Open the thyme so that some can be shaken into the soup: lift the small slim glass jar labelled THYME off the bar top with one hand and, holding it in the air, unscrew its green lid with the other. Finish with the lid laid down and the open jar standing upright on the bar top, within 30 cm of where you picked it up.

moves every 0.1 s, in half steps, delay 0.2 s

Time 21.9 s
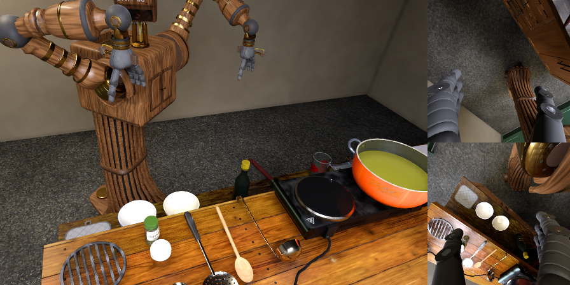C536 R433622488500600500540500592126t500425645i523574647m500574647r477574647e349581490 L553658629500600500460500408126t500576645i523426647m500426647r477426647e490566677

hold
R500496500 L500496500
R500486500e500488500 L500486500e500488500
R498474501e498474496 L498474501e501474502
R498464501e499464498 L498462501e501462502
R498454501e501454506 L500454500e497458499
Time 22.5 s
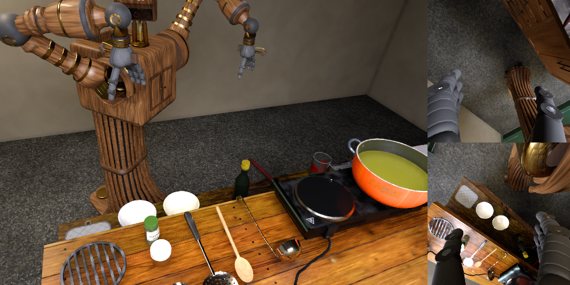C536 R433619487500600500540500592126t500425645i523574647m500574647r477574647e349578490 L553655629500600500460500408126t500576645i523426647m500426647r477426647e490563677

R500448500e502450513 L500448500e496456497
R500454500e501454506 L500454500e497458499
R500458500e500460500 L500460500e500460500
R500460500e500460500 L500460500e500460500
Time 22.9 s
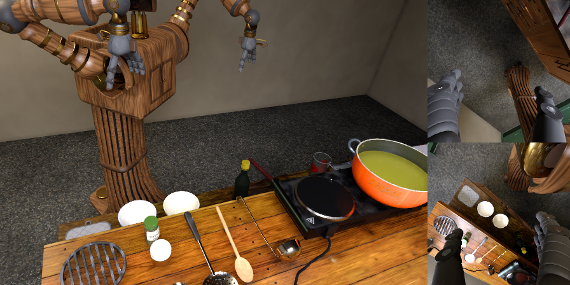C536 R433609487500600500540500592126t500425645i523574647m500574647r477574647e349570492 L553645629500600500460500408126t500576645i523426647m500426647r477426647e489556676

R500460500e500460500 L500460500e500460500
R500460500e500460500 L500460500e500460500
R500460500e500460500 L500460500e500460500
R498460501e499462498 L500460500e500460500
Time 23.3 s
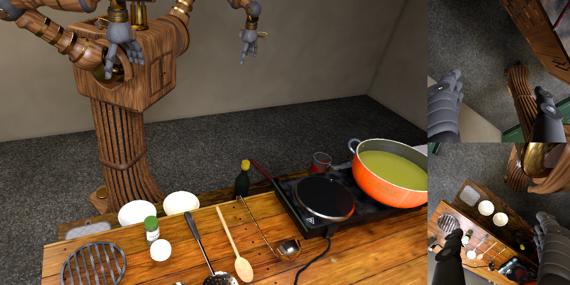C536 R433599487500600500540500592126t500425645i523574647m500574647r477574647e349559492 L553635629500600500460500408126t500576645i523426647m500426647r477426647e489545676

R498460501e499460498 L498460501e500460500
R500460500e499460498 L498460501e500460500
R500460500e501460497 L500460500e500460500
R500460500e501460497 L500460500e502460499
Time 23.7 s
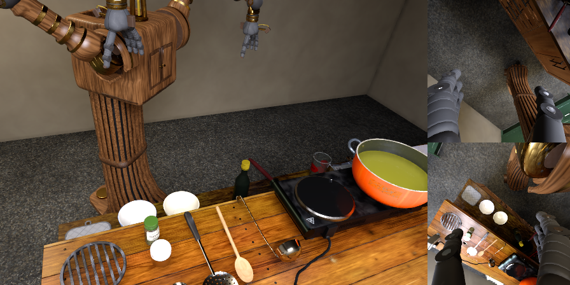C536 R433590488500600500540500592126t500425645i523574647m500574647r477574647e349550492 L553626629500600500460500408126t500576645i523426647m500426647r477426647e489536677

R500466500e498464492 L500466500e503462501
R500478500e499474485 L500476500e505468502
R500490500e499488489 Le505484502
hold
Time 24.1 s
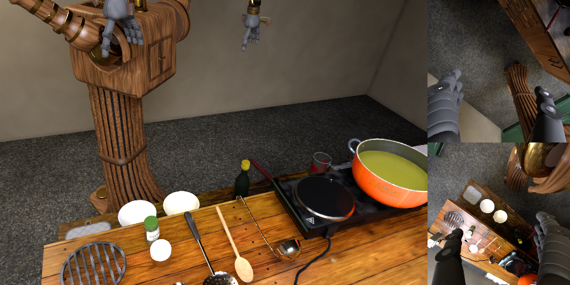C536 R433583488500600500540500592126t500425645i523574647m500574647r477574647e349542490 L553619629500600500460500408126t500576645i523426647m500426647r477426647e490527677

hold
hold
hold
R508500494501492497500t500502500i500498500m500498500r500498500 L499498503497502499500t500497500i500503500m500503500r500503500
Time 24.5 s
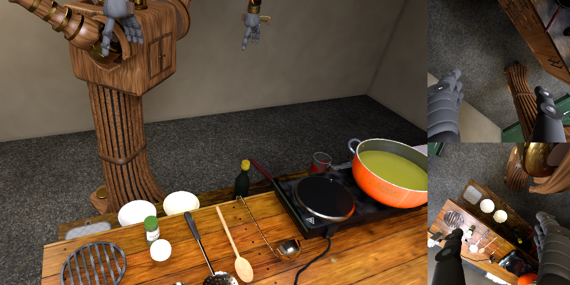C536 R434583487500600500540500592126t500425645i523574647m500574647r477574647e349542490 L553619629500600500460500408126t500576645i523426647m500426647r477426647e490527677

R519504484499482494500t500511500i500489500m500489500r500489500 L499498503493506499500t500489500i500511500m500511500r500511500
R539508470498466487500t500512500i500488500m500488500r500488500 L500498504487510500500t500488500i500512500m500512500r500512500
R558514459499452480500t500510499i500489499m500489499r500489499 L501500506480516501500t500490500i500511500m500511500r500511500
R573522454497440475500t500507499i500490499m500490499r500490499 L503502505475520499500t500492500i500511500m500511500r500511500
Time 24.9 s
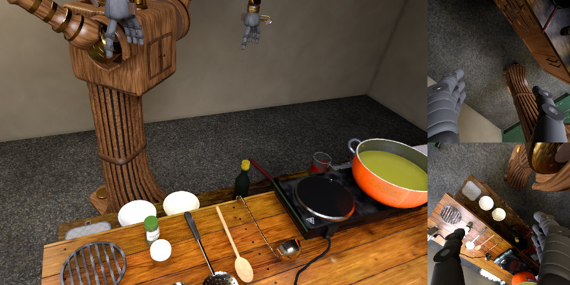C536 R438584484505600500526498596113t500433646i523564647m500564647r477564647e351544484 L553619629500600494456495410114t500567645i523436647m500436647r477436647e490531683

R586528452495434471500t500506500i500489500m500489500r500489500 L503504505474522497500t500493500i500511500m500511500r500511500
R590534457494434469500t500506500i500490500m500490500r500490500 L504506503476524496500t500494500i500511500m500511500r500511500
R590538461494436469500t500507500i500494500m500494500r500494500 L504508500475526494500t500494500i500511500m500511500r500511500
R591544468493438468500t500508500i500496500m500496500r500496500 L507510497477526493500t500493499i500511500m500511500r500511500
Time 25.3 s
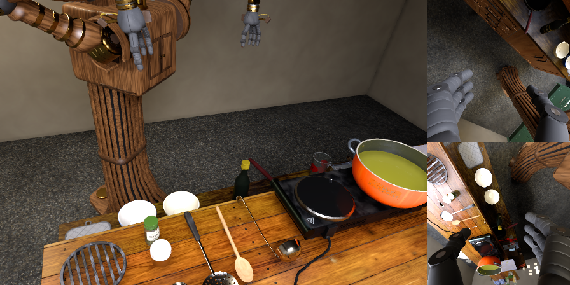C536 R457590474524597506478500598093t500441645i523552647m500552647r477552647e359555466 L553620630500597475441479422093t500559646i523448647m500448647r477448647e491549701

R592548474493440466500t500503500i500499500m500499500r500499500 L509512496478524491500t500492499i500504500m500504500r500504500
R592554478490444465500t500506500i500494500m500494500r500494500 L510512493478524491500t500491500i500504500m500504500r500504500
R589558486489446463500t500501499i500499500m500499500r500499500 L511514490480526490500t500490500
R586564494489448459500t500505500i500498500m500498500r500498500 L515516489481524487500t500498500i500503500m500503500r500503500
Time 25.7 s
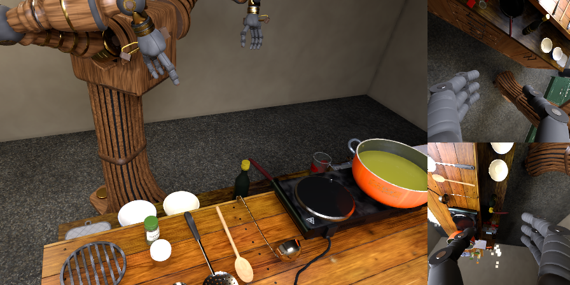C536 R477601468543589517438515577084t500446645i523548647m500548647r477548647e369569451 L555622628499590457426471440077t500551645i523457647m500457647r477457647e494575713

R582566496489452459500t500503500i500502500m500502500r500502500e541620456 L516516483481522487500t500488499i500509499m500509499r500509499e522618505
R572564499488458461500t500502500e533590476 L516514481484520490500t500497500i500501500m500501500r500501500e523600493
R559556503488468466500e518556487 L515514486489516490500t500497500e523588487
R552552506488472466500e511538495 L515514486489514490500i500496500m500496500r500496500e523580483
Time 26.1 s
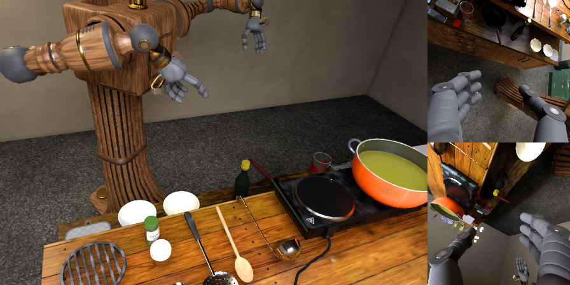C536 R493614467557577528424538552079t500450645i523547647m500547647r477547647e376587443 L558625625499584446415471456064t500544645i523462646m500462646r477462646e498594714

R548558508486474462500e509544496 L517514485488514488500e526578475
R547566511485476459500e506558499 L522514481489514487500e527582467
R537562509486478460500e501528497 L522514476490514489500
R526552503484486468500e496488502 L519512475493510490500
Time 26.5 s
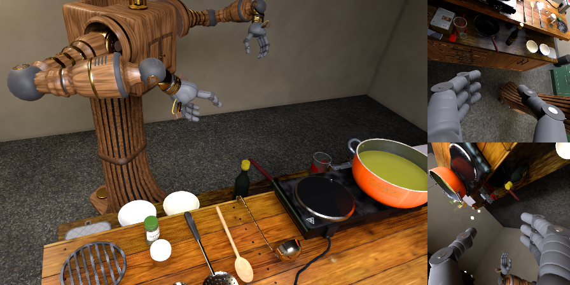C536 R507629469572560536431566528080t500450645i523548647m500548647r477548647e380603441 L563628621499579438408476470066t500543645i523459647m500459647r477459647e505618708

R517546503484492472500e494502501 L516510481494508492500
R512540507487494473500e496556506 L513508485495508494500
R512540506487494473500 L515508484495508494500
R512552501481498469500 L522512476494508492500
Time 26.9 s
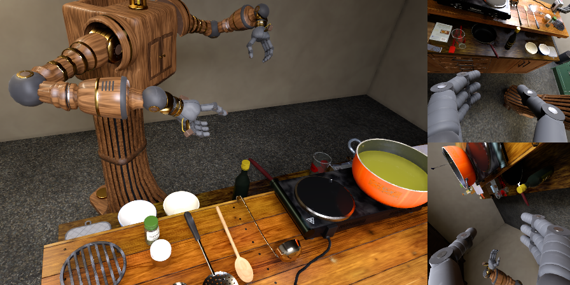C536 R511639470581546537446583514080t500450645i523548647m500548647r477548647e379608442 L567631616499575434404480479066t500543645i523459647m500459647r477459647e509629701

R507562497474502464500 L528516467493510490500
R502564495471506463500 L531518463493510490500
R493558490470510465500 L530516461496510491500
R483552488468514471500 L529514459496510491500
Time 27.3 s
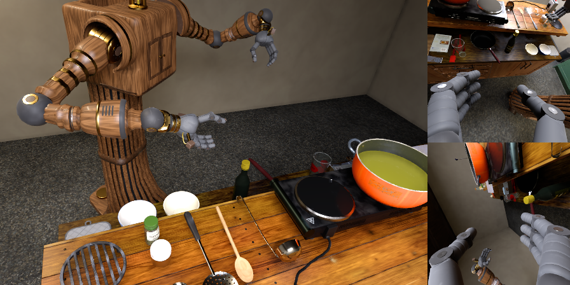C536 R513652469591529529470595498080t500450645i523548647m500548647r477548647e375629449 L573634609499572430402486487066t500543645i523459647m500459647r477459647e514640689

R481546487471516476500 L527512463496508491500
R485530487480512485500 L518508473497504495500
R489516490488508494500 L510506484499502498500
R491510495491506495500 L509504487499502498500
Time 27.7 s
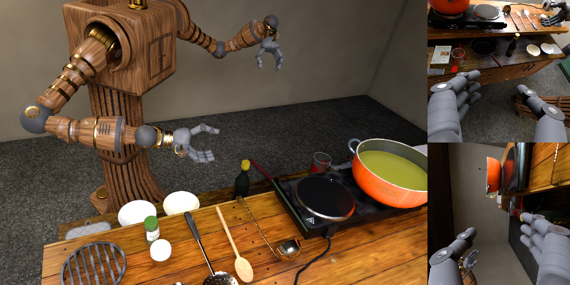C536 R511661467597517516486597482080t500450645i523548647m500548647r477548647e370637455 L579637602498570429401491493066t500543645i523459647m500459647r477459647e519647677

R491508495491506495500 L509504487501502497500
R489510492491506495500 L507504486501502497500
R491514491492508497500 L507504486499502498500
R491514491492508497500 L507502486499502498500
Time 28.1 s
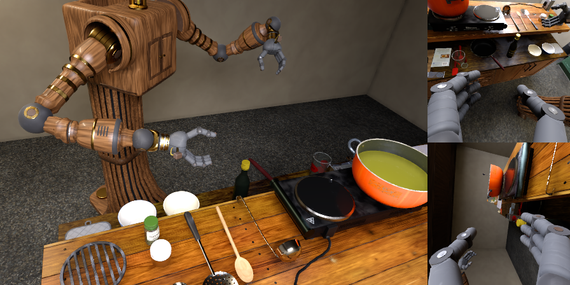C536 R509663465599514510489596475080t500450645i523548647m500548647r477548647e367639457 L581638599498570429400492495066t500543645i523459647m500459647r477459647e521649671

R492510493489508496500 L508502485499502498500
R491510495489508496500 L509504487499502498500
R490512494492508497500 L507504488499502498500
R482518486485512496500 L512506474501504497500
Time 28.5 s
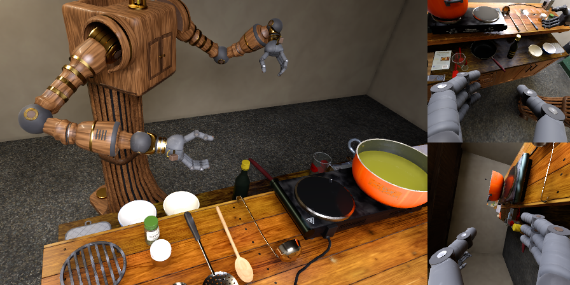C536 R507666463599511504491594468080t500450645i523548647m500548647r477548647e365641460 L583639596498570428400493497066t500543645i523459647m500459647r477459647e522651666

R465532473471524494500 L526512448500508496500
R450544460460534495500 L534516424501512493500
R436548449454540502500 L532516405504514494500
R423546446451544508500 L524512398506516495500
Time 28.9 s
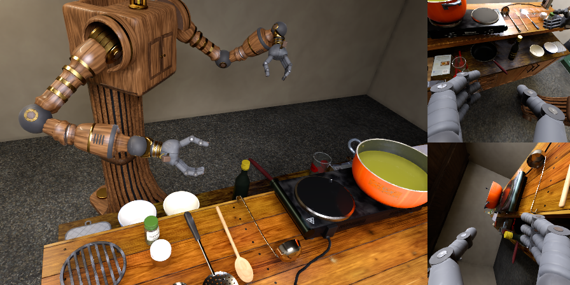C536 R500673457599506484487586451080t500450645i523548647m500548647r477548647e360646467 L589642585495570428400497503066t500543645i523459647m500459647r477459647e527653650

R421542447451544513500 L516508399508516494500
R428540446453544518500 L515506402511514495500
R432536446454544524500 L514506400514516493500
R431536444455546530500 L508504396516518492500
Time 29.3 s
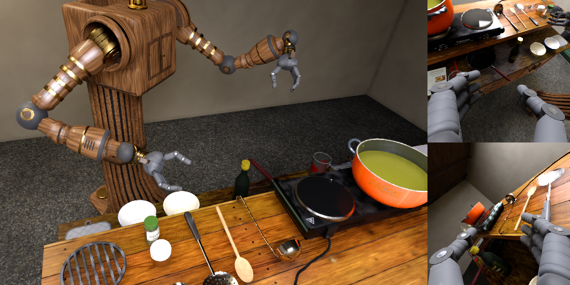C536 R482683443587503451459561432080t500450645i523548647m500548647r477548647e352650478 L593645561489574434401499516066t500543645i523459647m500459647r477459647e531647623

R428532441458546533500 L497498391517520490500
R428530441462546536500 L488494391521522488500
R435526447469542537500 L484494401523522487500
R451522457476534534500 L484494419520520486500
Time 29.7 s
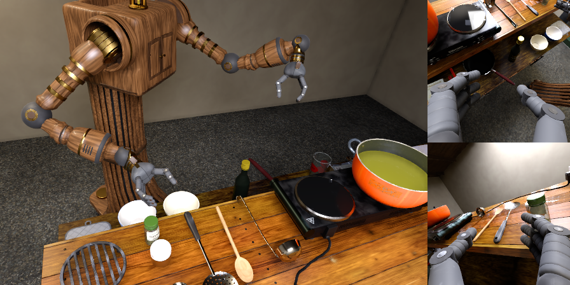C536 R467690430564502424425524438080t500450645i523548647m500548647r477548647e351656487 L593645539484583447405502532066t500543645i523459647m500459647r477459647e531634601

R469514473484524523500 L488494448515514489500
R484506485491516513500 L493496472508508494500
R493500495 L496498491503504496500
R498500501499502503500 L498498501
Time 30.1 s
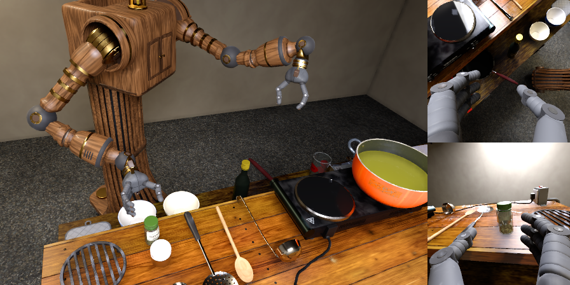C536 R458694423548502412412501452080t500450645i523548647m500548647r477548647e353660491 L590645525485590459410505543066t500543645i523459647m500459647r477459647e529623589

hold
hold
hold
R498498501
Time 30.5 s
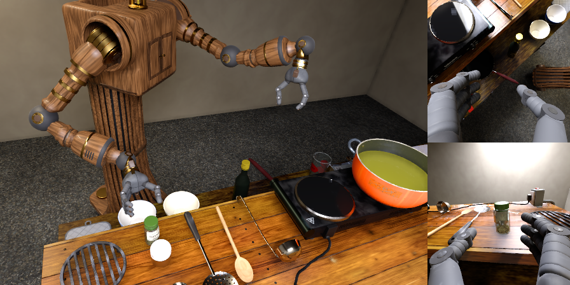C536 R458694423547502412412500453080t500450645i523548647m500548647r477548647e353660491 L590644525486590459410505544066t500543645i523459647m500459647r477459647e529623589

hold
R501498502 L498498505
R503498501
hold
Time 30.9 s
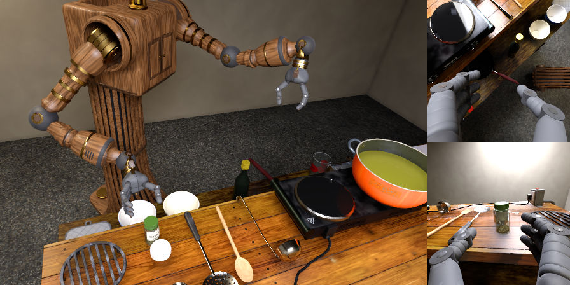C536 R458694423547502412412500453080t500450645i523548647m500548647r477548647e353660491 L590644525486590459410505544066t500543645i523459647m500459647r477459647e529624589

hold
Rt500501500i500499500m500499500r500499500 L495498503
R495502494t500505500i500495500m500495500r500495500 L494496501
R501510479500502500500 L496498497
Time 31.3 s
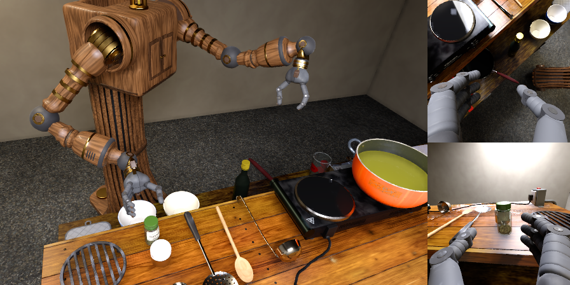C536 R459694423547502412412500453079t500450645i523548647m500548647r477548647e353660490 L590644526486590459410505543066t500543645i523459647m500459647r477459647e529624590

R511522459500504500500i500495500m500495500r500495500 L500498496
R519528447500506500500t500503500i500495500m500495500r500495500 L505502496
R524524444i500495500m500495500r500495500 L505502497
R524516449500502500500t500499500i500499500m500499500r500499500
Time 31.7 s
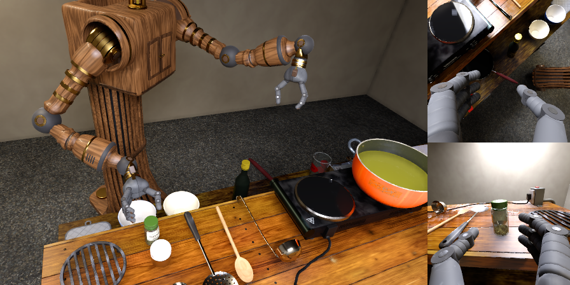C536 R460698415545501411411500455069t500455645i523542646m500542646r477542646e358664490 L589644526486590459410505544066t500543645i523459647m500459647r477459647e529623589

R520506453t500508500i500495500m500495500r500495500
R516500459t500503500i500498500m500498500r500498500
R510500471t500505500
R501498484t500510499i500495500m500495500r500495500 L495498503
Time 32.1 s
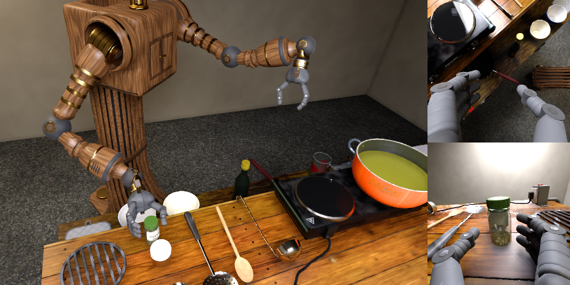C536 R466700404544501410410500456061t500458645i523538647m500538647r477538647e366667486 L591645525485590459410505544066t500543645i523459647m500459647r477459647e529624589

R502496495502500499500t500502500i500501500m500501500r500501500 L499496503
R507500501i500501500m500501500r500501500 L504498505
Rt500497500 L506502504
R506500499
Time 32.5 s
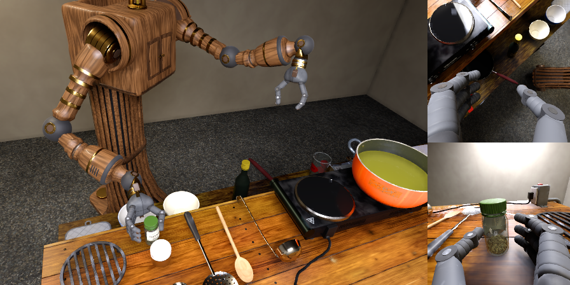C536 R466700401543502410410501457057t500462645i523537647m500537647r477537647e367667485 L589644525486590459410505544066t500543645i523459647m500459647r477459647e529624589

hold
Rt500504500i500496500m500496500r500496500
Rt500505500i500495500m500495500r500495500 L491494504
Rt500505500i500495500m500495500r500495500 L494496501
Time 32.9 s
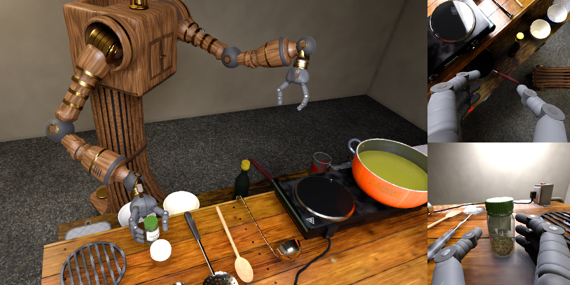C536 R468701401544502410410500456058t500461645i523537647m500537647r477537647e368668485 L591645526486590459410505543066t500543645i523459647m500459647r477459647e529624590

R498500501t500505500i500495500m500495500r500495500 L499500494
R504502498t500505500i500495500m500495500r500495500 L503502492
Rt500505500i500495500m500495500r500495500
Rt500505500i500495500m500495500r500495500
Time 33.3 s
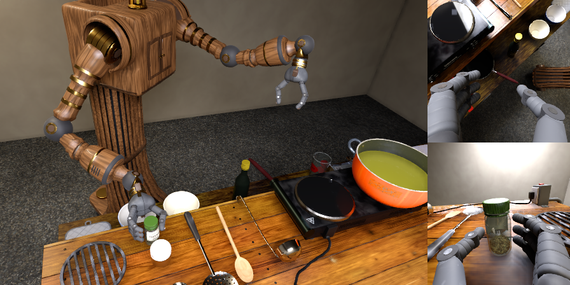C536 R467700401543502410410500457047t500467645i523531647m500531647r477531647e368667485 L590644526486590459410505544066t500543645i523459647m500459647r477459647e529623589

R497498504t500505500i500495500m500495500r500495500
Rt500501500i500495500m500499500r500499500
R499498503t500508498i500497499m500497499r500497499 L498498505
Rt500520493i500492497m500491497r500491497
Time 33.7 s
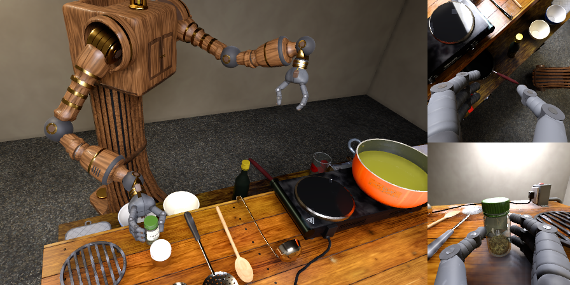C536 R466700401543502410410500457041t500469646i523527647m500528647r477528647e367667485 L589644525485590459410505544066t500543645i523459647m500459647r477459647e529624589

Rt500532487i500485495m500484495r500484495
Rt500533486i500483495m500483495r500483495
R503498501m500482495
R501496502r500483495
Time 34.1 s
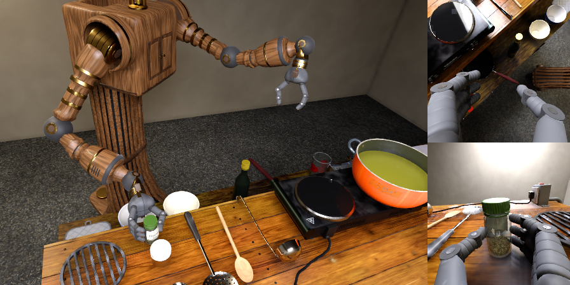C536 R466701401543502410410500457038t500471644i523527646m500527646r477527646e367667485 L590645525485590459410505544066t500543645i523459647m500459647r477459647e529624589

R496490502
R496480502
R502466504498498501500
R511454508497494499500
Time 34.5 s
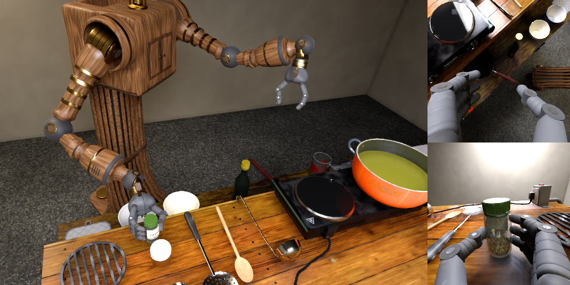C536 R466698402544502410410500456038t500471644i523527646m500527646r477527646e367666484 L590644526486590459410505544066t500543645i523459647m500459647r477459647e529624589

R530452521497486499500
R552458535497476499500
R573468547496468500500 L501498502
R588478553496462500500
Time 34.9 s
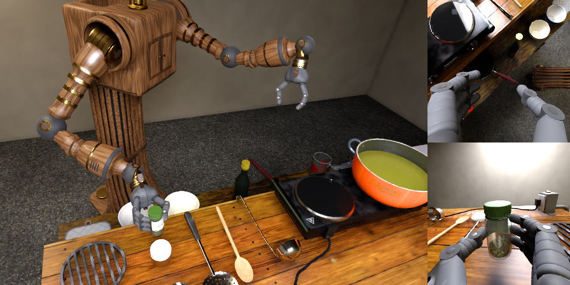C536 R473689406553500415415500447038t500472644i523526646m500528646r477527646e365662479 L590644526486590459410505544066t500543645i523459647m500459647r477459647e529624589

R595486559497458499500
R596488563500456500500
R595488565503454501500
R594486568503454501500
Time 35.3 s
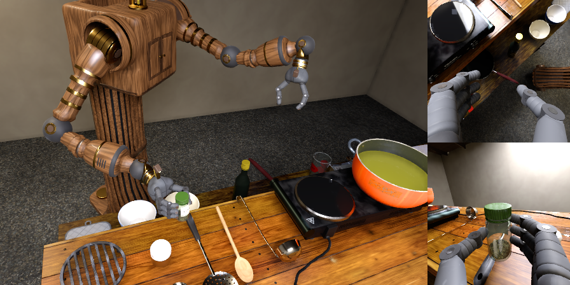C536 R494685419576499435435499424038t500472644i523526646m500528646r477527646e370667482 L590644526486590459410505544066t500543645i523459647m500459647r477459647e529623589

R593484569504456500500
R585482566506458499500
R557486546504470500500
R529492524502484499500
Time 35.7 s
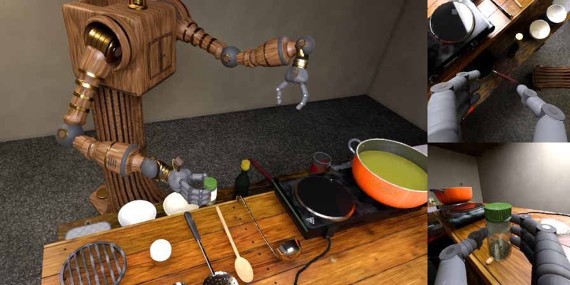C536 R515682435593500463463501407038t500472644i523526646m500528646r477527646e380673484 L590644526486590459410505544066t500543645i523459647m500459647r477459647e529623589

R516492515502490499500
R513492514502492499500 L496498500
R512494512500492500500
R515494513501492502500
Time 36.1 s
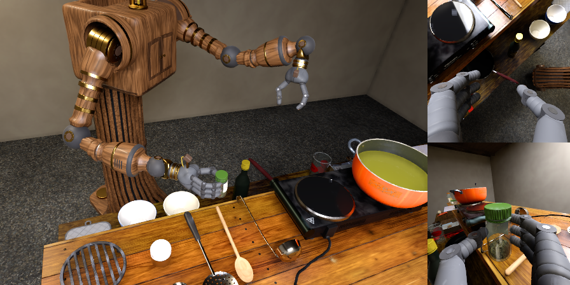C536 R520680439596500471471503404038t500472644i523526646m500528646r477527646e383674484 L590644526486590459410505544066t500543645i523459647m500459647r477459647e529623589

R517494512503494501500
R515496513503494501500
R513496514501492502500
R512492512500492500500
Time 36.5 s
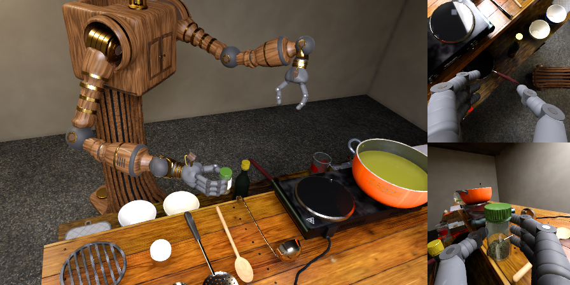C536 R524680442597500477477504403038t500472644i523526646m500528646r477527646e386676485 L590644526486590459410505544066t500543645i523459647m500459647r477459647e529624589

R514492511500494500500
R526490523502488499500
R554478547502474499500
R575468568502464499500
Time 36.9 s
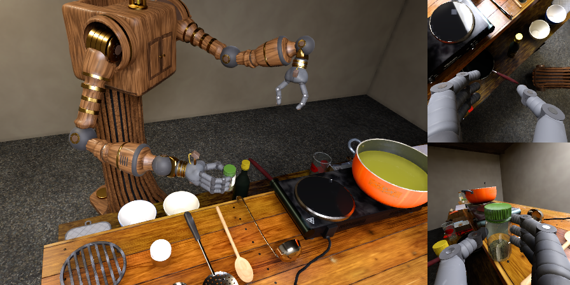C536 R528678446599500484484504401038t500472644i523526646m500528646r477527646e390677485 L590644526486590459410505544066t500543645i523459647m500459647r477459647e529624589

R583466576500460500500
R582466578496460500500
R581466581492462502500
R579470582489464505500t500530488m500481494r500482495
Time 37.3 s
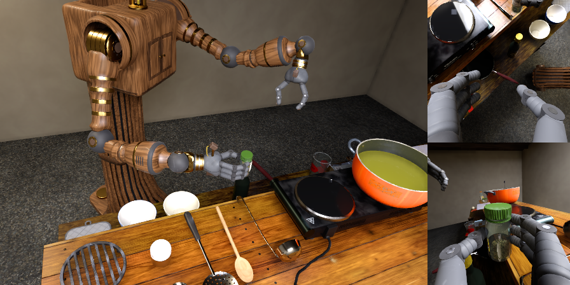C536 R546671462599500513513504401038t500472644i523526646m500528646r477527646e409681489 L590644526486590459410505544066t500543645i523459647m500459647r477459647e529624589

R578476585486466507500
R580482588484468508500
R579488591481470511500
R577494592476472514500
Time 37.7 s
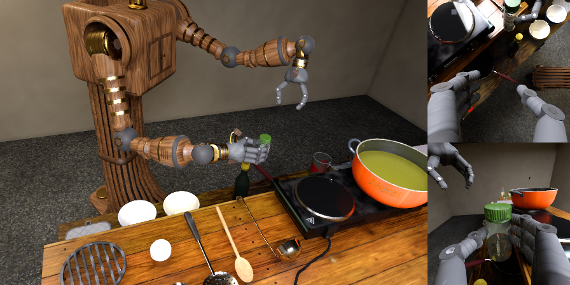C536 R563666482593506537538495408038t500472644i523526646m500528646r477527646e433680496 L590644525486590459410505544066t500543645i523459647m500459647r477459647e529624589

R572498594472472516500
R565498593473474517500
R554500585475480517500
R541500571478484515500
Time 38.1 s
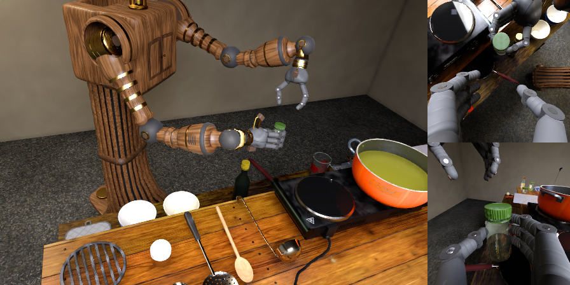C536 R579666503581525553557483420038t500472644i523526646m500528646r477527646e456672505 L590644526486590459410505544066t500543645i523459647m500459647r477459647e529624589

R526500550483488510500
R513498527489494505500
R504498509
hold
